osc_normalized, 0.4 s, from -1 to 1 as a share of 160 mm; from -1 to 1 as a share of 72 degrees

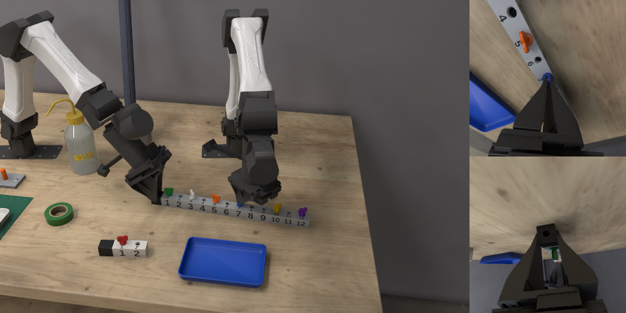R 278 95 20, 15 59 -79, -97 24 -1, 25. L 324 299 42, 0 -1 -100, -64 77 -1, 2. Camera 1117 256 710, -82 3 -57, 3 100 1

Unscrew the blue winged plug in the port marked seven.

[0.000, 0.000, 0.000, 0.000, 0.000, 0.000, 0.62, 0.004, -0.003, 0.001, -0.002, -0.003, 0.605, 1.00]
